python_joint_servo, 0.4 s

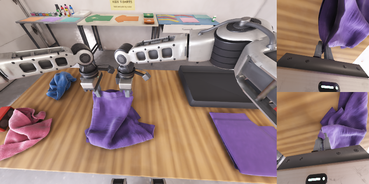R joints 95 2 -109 75 100 -71 -17, 454 53 132, 0 4 -100, -100 3 0, 5. L joints 84 44 -94 98 85 -83 -37, 457 196 131, 0 0 -100, -100 3 0, 9. Torso joints 449. Base. Head 0 48. Camera 119 0 520, 67 0 -74, 0 -100 0
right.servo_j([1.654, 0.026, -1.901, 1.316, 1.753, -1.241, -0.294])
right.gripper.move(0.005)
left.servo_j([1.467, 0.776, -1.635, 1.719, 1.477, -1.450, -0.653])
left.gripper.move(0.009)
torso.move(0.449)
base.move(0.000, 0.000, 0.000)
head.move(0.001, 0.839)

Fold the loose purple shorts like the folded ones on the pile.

right.servo_j([1.755, 0.067, -1.837, 1.424, 1.806, -1.337, -0.234])
right.gripper.move(0.004)
left.servo_j([1.567, 0.807, -1.598, 1.818, 1.562, -1.547, -0.593])
left.gripper.move(0.005)
